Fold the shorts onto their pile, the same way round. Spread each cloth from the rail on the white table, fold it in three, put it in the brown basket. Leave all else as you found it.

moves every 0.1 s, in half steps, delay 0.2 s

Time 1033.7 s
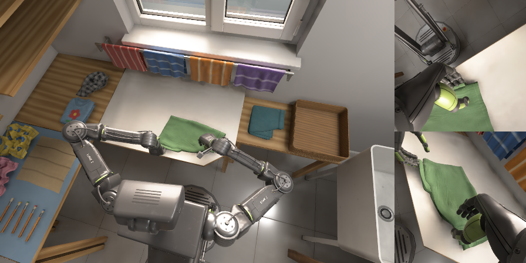C567 R489753330489598486449507586035t515521624i521572625m504572625r488572622l472574610e571721279 L422753340505574567512432573035t515478624i521428625m504428626r488427621l472425609e356677322

R512478495504490496500 L498478502491476489500
R512478497504490496500 L500478502493476489500
R512480497504490496500 L500478502493478489500
R512480497502490496500 L500478504493478489500
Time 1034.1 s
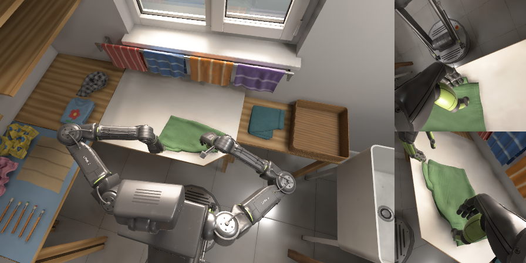C567 R491749329494599487443507582035t515521624i521572625m504572625r488572622l472574610e572718278 L421749340501578563494438578035t515478624i521428625m504428626r488427621l472425609e352677319

R512480497502488496500 L499480506493478489500
R512480497504488496500 L499482508493478489500
R512480497504490498500 L501482508491476491500
R512482499504490498500 L503480510491476491500e491494493
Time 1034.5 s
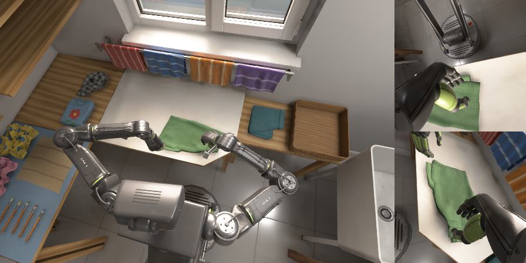C567 R494745329498599489436507576035t515521624i521572625m504572625r488572622l472574610e573715278 L421745342498582558475444579035t515478624i521428625m504428626r488427621l472425609e349678316

R514482499504490496500 L503482512493478489500e493498493
R514484499502490496500 L501484514493478489500e491502493
R514484499502490496500 L501484516491476489500e493502495
R514484499504488496500 L502484518493478489500
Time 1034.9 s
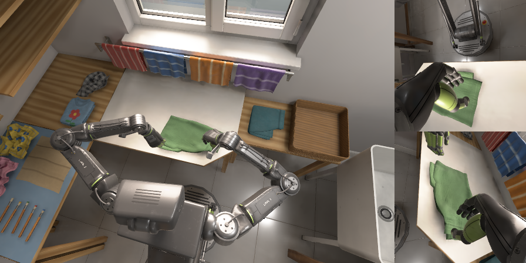C567 R497742329501600491431507572035t515521624i521572625m504572625r488572622l472574610e574713277 L422742344495585553459450576035t515478624i521428625m504428626r488427621l472425609e348678315

R514484501504488496500 L504484520493478489500
R512486501504490496500 L504486520493480491500
R510490501502492498500 L504488520495482492500
R510492501502494498500 L503492516495486492500
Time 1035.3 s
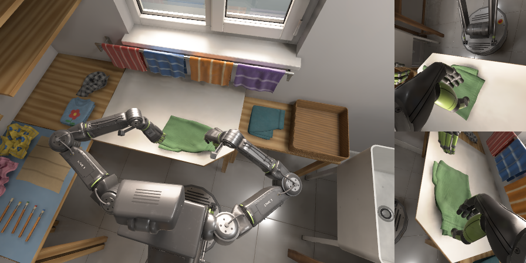C567 R500738330505600494425508565035t515521624i521572625m504572625r488572622l472574610e575711276 L422738348494589545440461570035t515478624i521428625m504428626r488427621l472425609e347679314

R508494499502496498500 L501494512497490494500
hold
L500496500
L500498498500500500500
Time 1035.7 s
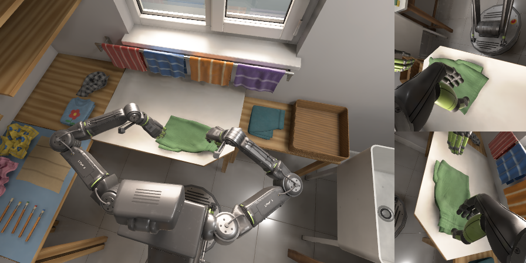C567 R502737330507600495422508562035t515521624i521572625m504572625r488572622l472574610e575711276 L422737352494591542432466565035t515478624i521428625m504428626r488427621l472425609e346679314

hold
R500498502t500493500i500508500m500508500r500508500l500508500 L504498498t500507500i500493500m500493500r500493500l500493500
R497498512500498500500t500482500i500518500m500519500r500516501l500518499 L510498495498498500500t500518500i500482500m500481500r500484501l501485500
R492498527500496500500r500516500 L517498492494494499500r500484500
R488500543500494502500r500511500 L529500491490492497500t500512500r500489500l501492499
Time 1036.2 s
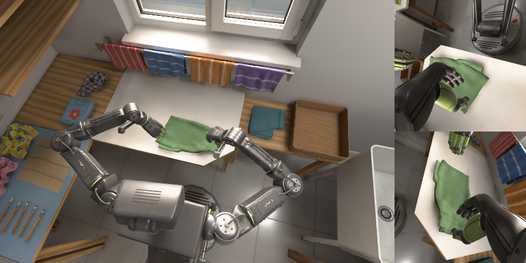C567 R502737331507600495422508562043t515518624i521576626m504576625r488576622l472579610e574711277 L423737352494591541432466565042t515482624i521424625m504425626r488424621l472421609e347679315

R485502554502494502500r500505499l500502499e473500537 L537502491488490495500l500496499
R479506560502492502500e469502539 L541504488486488495500
R477506562502490504500e464504541 L543504486486486495500
R475508558504490504500e463504539 L545508486486484495500
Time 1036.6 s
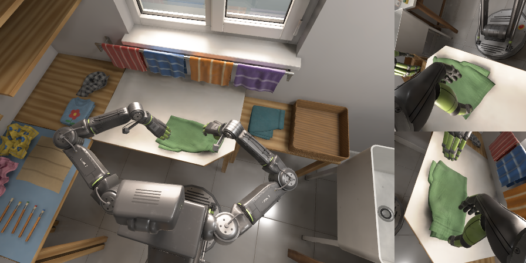C567 R499738341506600496419508558071t515503624i521590625m504590625r488591622l473590609e568711285 L430738350494594533427473562072t515497625i521410625m504410626r488410622l473409608e352678319

R475512554504492502500 L545510488483484493500e528502522
R474514548502492502500 L541514488483486493500e530502521
R474514544502492504500 L541516488485486493500
R473518539504490504500 L541516488485486493500
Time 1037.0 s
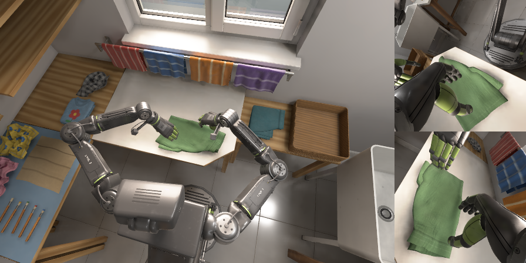C567 R493740355504600497415505552072t515503624i521590625m504590625r488591621l473589609e560712294 L439740347495598520419484556072t515497625i521410625m504410626r488410622l472407608e358678324

R471518535504490504500 L541518488485486493500
R468520527502492502500 L541520488484486495500
R468522521502492502500 L541520488486486495500
R465524515502494502500 L541524488490488495500e528512518
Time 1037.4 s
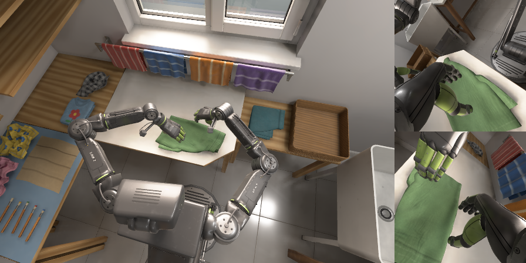C567 R487745364501600499411502546072t515503624i521590625m504590625r488591621l473589609e552714299 L449745344497600508413494548072t515497625i521410625m504410626r488410622l472407608e364681328

R463526511502496502500 L541528488492492497500e530510517
R461534510 L541536488e538516521
R464544507 L537542489e534522519
R478546502 L521542492e525520514
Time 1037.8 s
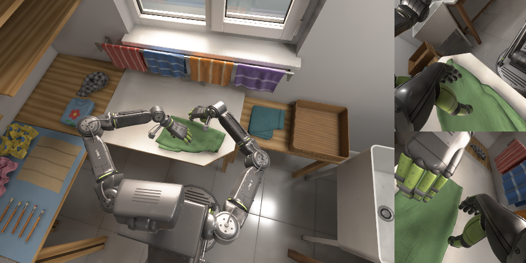C567 R479751367500600500409500542072t515503624i521590625m504590625r488591621l473589609e545717302 L458751342499600500409500542072t515497625i521410625m504410626r488410622l472407608e370684332

R494540499 L508536495e511516507
R498530498 L502526496e504514504
R500522498 L500518496
R502512498 L500508498
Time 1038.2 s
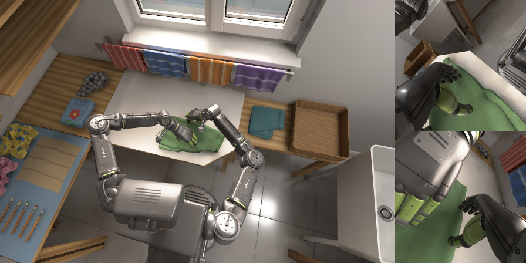C567 R475760368500600499409500542072t515503624i521590625m504590625r488591621l473589609e543721303 L462759341499600500409499542072t515497625i521410625m504410626r488410622l472407608e374687334

R502502498
hold
hold
L500500498
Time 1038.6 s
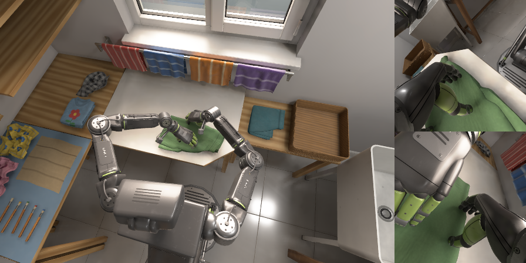C567 R475763368500600500409500542072t515503624i521590625m504590625r488591621l473589609e543723302 L462762341499600500409500542072t515497625i521410625m504410626r488410622l472407608e374688334

R500502498 L500504498
R500506498 L500506498
R500506498 L502508498
R502506498 L502508498
R502508498 L500508498
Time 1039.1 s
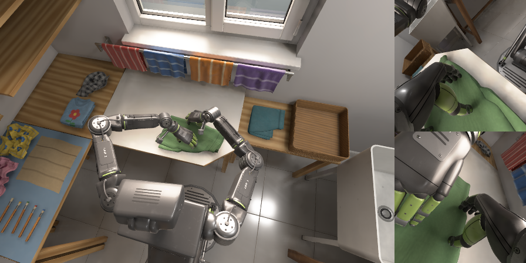C567 R475764368500600500409500542072t515503624i521590625m504590625r488591621l473589609e542723302 L462763341499600500409500542072t515497625i521410625m504410626r488410622l472407608e374689334

R502508498 L500508498
R500506498 L500508498
R500506498 L500508498500500500500
R500508498
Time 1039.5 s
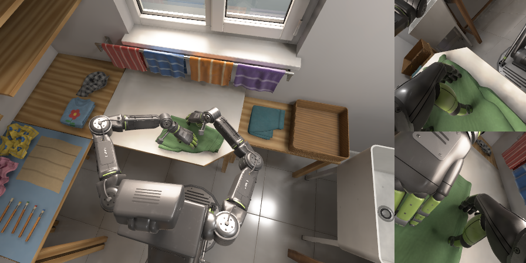C567 R475766368500600500409500542072t515503624i521590625m504590625r488591621l473589609e542724302 L462765341500600500409500542072t515497625i521410625m504410625r488410622l472407608e374690334

R500508498 Lt500499500
Ri500501500 L500508498i500499500
R502510498t500501501
Rm500500501
L498508498t500498500
hold
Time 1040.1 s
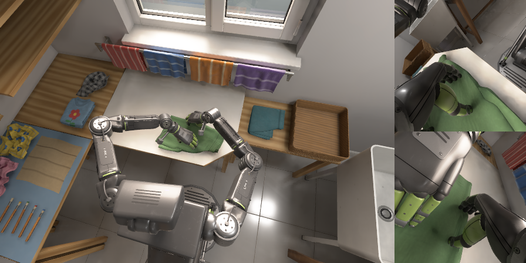C567 R474766368500600500409500542072t515502624i521590625m504590625r488591621l473589609e542724302 L462765341501600500409501542072t515498624i521410625m504410625r488410622l472407608e374691334

Rm500501500
Rt501502500i500502500 Lm501500501
hold
Rt500504500i500496500m500495500r500495500l499497500 Lt500494500i500505500m500505500r500504500l500508501
Rt500505500l499497500
R502508498i500495500r500495500l500498500 Li500506500m500505500r500505500l500507501
Ri500495500m500495500r500495500l499502499 Lt500494500i500506500m500505500r500505500l500505500
Rt500506500i500495500m500495500r500495500l499503498 Li500506500m500505500r500505500l500505500
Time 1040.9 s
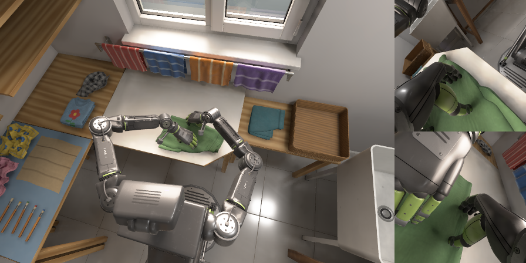C567 R474766368500600500409500542069t515503624i521587625m504587625r488587621l473583611e542724302 L462765341501600500409501542067t515495624i521413625m504412625r488413622l473415609e374691334

R502510496i500495500m500495500r500495500l499504498 L498508498t500494500i500506500m500505500r500505500l500504500
Rt500501500i500495500m500495500r500495500l499508498 Lt500494500i500505500m500505500r500505500l500505500
Ri500495500m500495500r500495500 Lt501494500i500505500m500504501r500505500l500505500
Ri500495500m500495500r500495500 Lt501494500i500505500m500504501r500505500
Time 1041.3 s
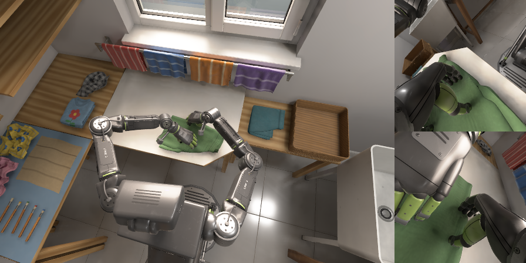C567 R474766368500600500409500542063t514505624i521583625m504582626r488581621l473583611e542724302 L462765341500600500409501542060t514492624i521418625m504417624r488419622l473420609e374691334

Ri500495500m500495500r500495500 Lt501494500i500505500m500504500r500505500l500505500
Ri500495500m500495499r500495500 Li500505500m500505500r500505500l500505500
Ri500495500m500494499r500495500 Lt500495500i500505500r500505500l500505500
Ri500495500m500495500r500495500 Lt500499500m500504500r500505500l500505500
